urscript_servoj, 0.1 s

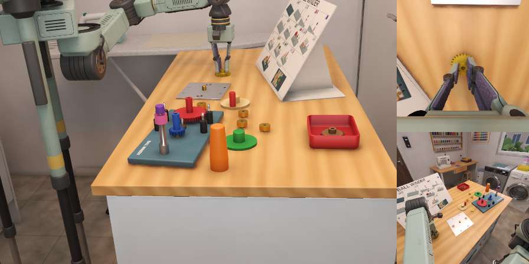R joints -67 104 79 104 74 96 79, 692 105 30, 0 0 -100, -88 48 0, 16. Torso joints 593. Base. Camera 253 -1428 473, 20 90 -40, 97 -24 -6
servoj([-1.1645, 1.8180, 1.3868, 1.8123, 1.2843, 1.6831, 1.3875])
rq_move(222)
set_torso([0.593])
set_base([0.000, 0.000, 0.0000])

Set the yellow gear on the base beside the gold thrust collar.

rq_move(235)
